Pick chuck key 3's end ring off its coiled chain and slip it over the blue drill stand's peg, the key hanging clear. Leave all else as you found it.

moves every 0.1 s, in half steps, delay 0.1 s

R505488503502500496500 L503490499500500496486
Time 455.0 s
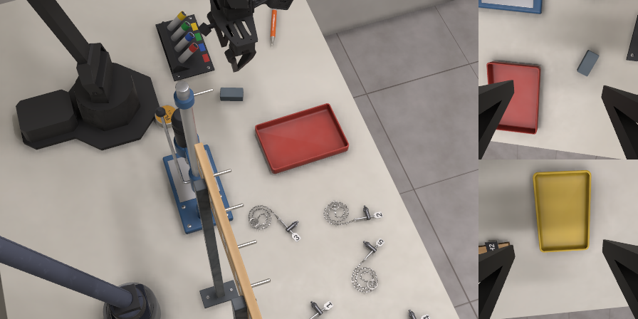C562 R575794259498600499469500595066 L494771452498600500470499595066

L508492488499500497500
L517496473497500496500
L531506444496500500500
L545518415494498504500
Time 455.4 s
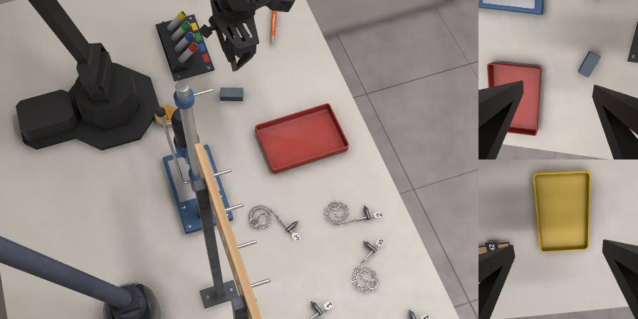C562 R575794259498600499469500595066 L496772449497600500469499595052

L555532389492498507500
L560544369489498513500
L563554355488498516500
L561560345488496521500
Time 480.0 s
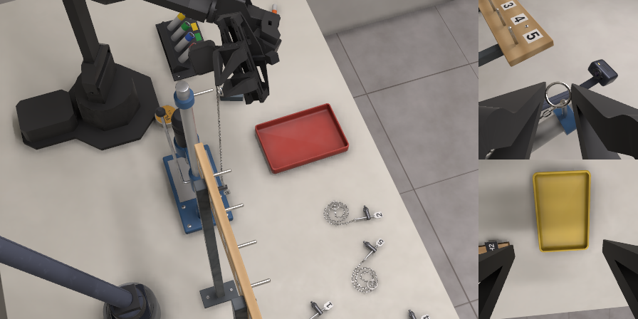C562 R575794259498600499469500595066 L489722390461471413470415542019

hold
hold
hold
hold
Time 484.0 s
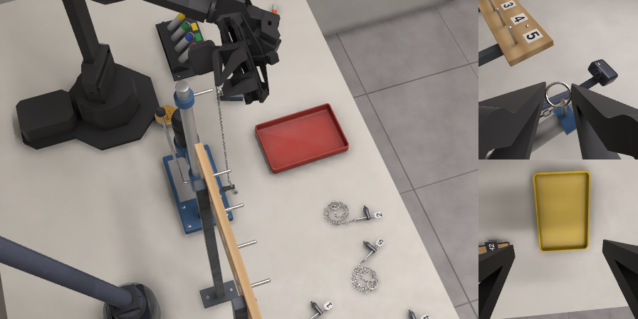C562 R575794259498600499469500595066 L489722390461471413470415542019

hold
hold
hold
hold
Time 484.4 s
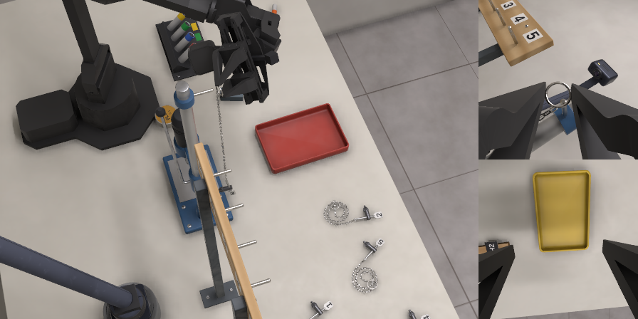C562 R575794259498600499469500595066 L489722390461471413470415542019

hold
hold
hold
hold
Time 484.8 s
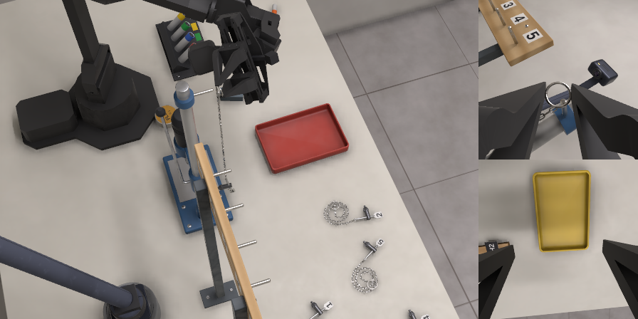C562 R575794259498600499469500595066 L489722390461471413470415542019

L487482505
L484482506498500495500
L476482504
L468482502
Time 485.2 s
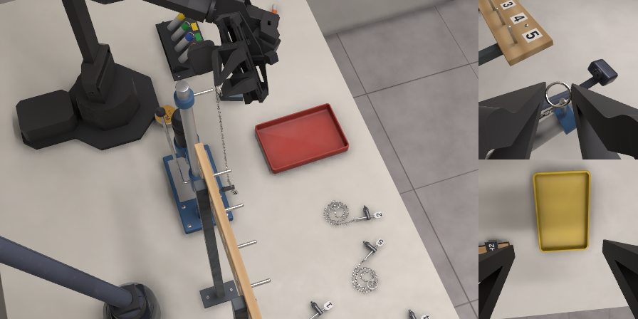C562 R575794259498600499469500595066 L488721390460471413469415542019

L465486499
L464488496
L467492495
L471492495
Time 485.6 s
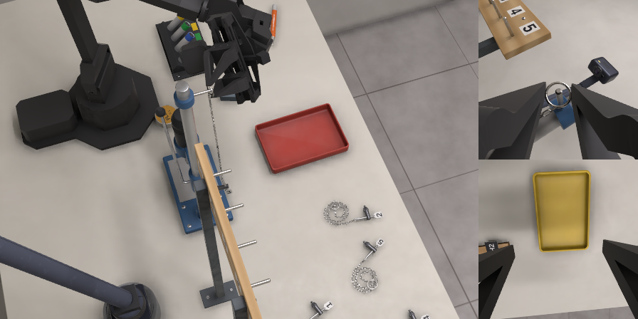C562 R575794259498600499469500595066 L484721390461471413469415542019

hold
hold
hold
hold
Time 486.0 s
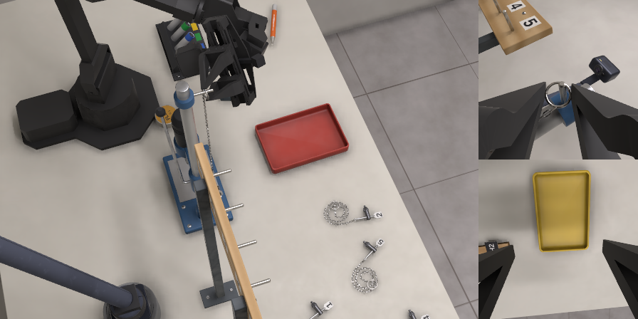C562 R575794259498600499469500595066 L483722389461471413470414542019

hold
hold
hold
hold
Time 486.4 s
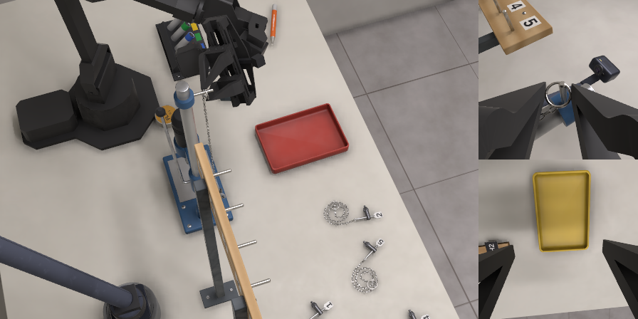C562 R575794259498600499469500595066 L483722389461471413470414542019

hold
hold
hold
hold
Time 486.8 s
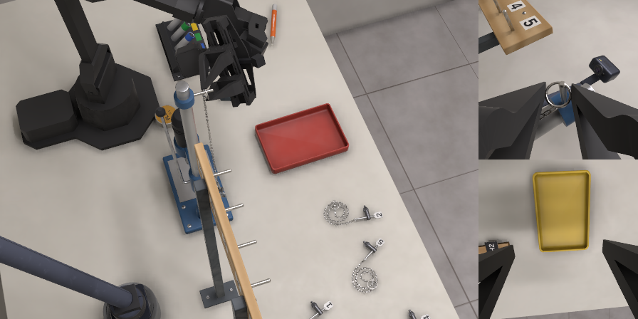C562 R575794259498600499469500595066 L483722389461471413470414542019

hold
hold
hold
hold
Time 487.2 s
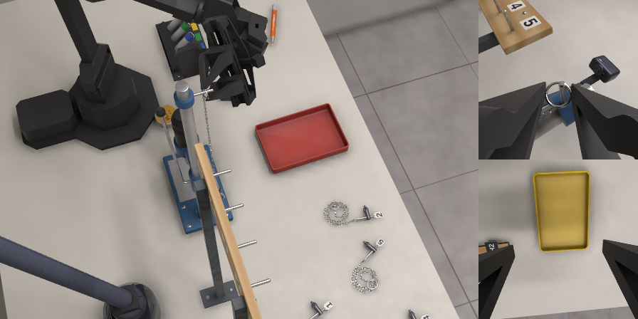C562 R575794259498600499469500595066 L483722389461471413470414542019

hold
L488488501498500495540
L488488501498500495540
L498490504500500496540
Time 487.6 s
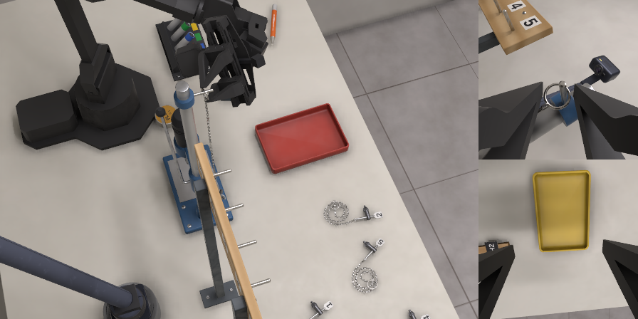C562 R575794259498600499469500595066 L483722389461471413470414542032

L512492508500500496534
L530492521
L549494541
L559502566
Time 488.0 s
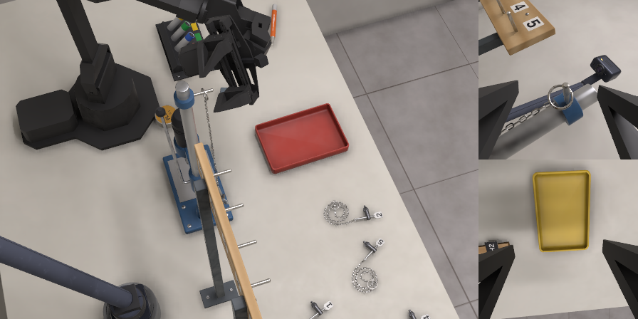C562 R575794259498600499469500595066 L486723391460472413470414541066

L556512587
L544520594
L529522592498498499500
L516516574
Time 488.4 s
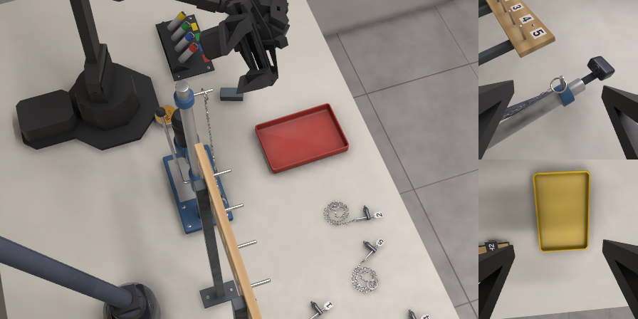C562 R575794259498600499469500595066 L494727405461472412470414541066

L508510553
L501504529
hold
hold
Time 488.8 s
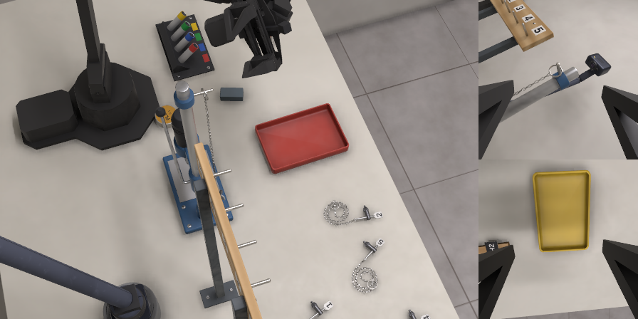C562 R575794259498600499469500595066 L495729411461472412470414541066

hold
hold
hold
hold
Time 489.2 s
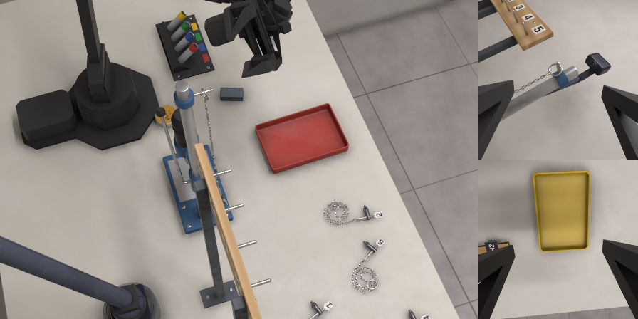C562 R575794259498600499469500595066 L495729411461472412470414541066

hold
hold
hold
hold
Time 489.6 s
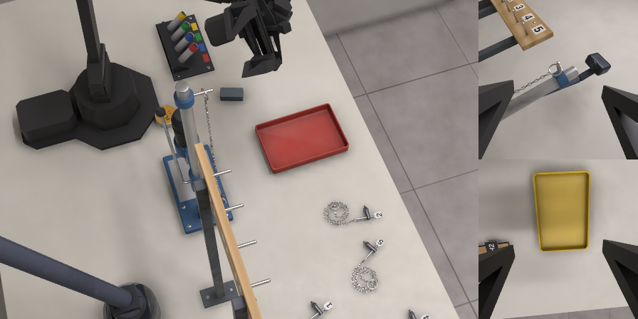C562 R575794259498600499469500595066 L495729411461472412470414541066

hold
hold
hold
hold
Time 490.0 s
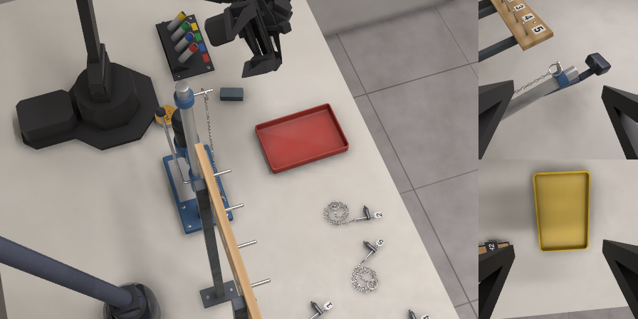C562 R575794259498600499469500595066 L495729411461472412470414541066

L498496504
hold
hold
hold
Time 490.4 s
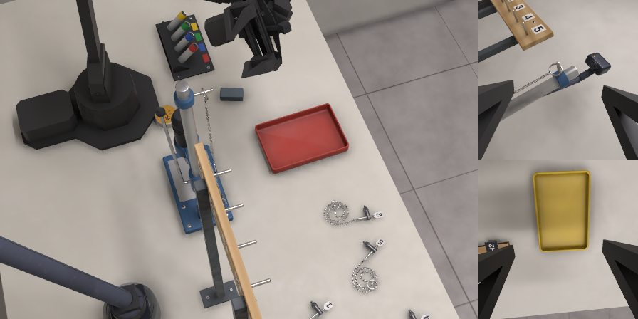C562 R575794259498600499469500595066 L495729411461472412470414541066

done
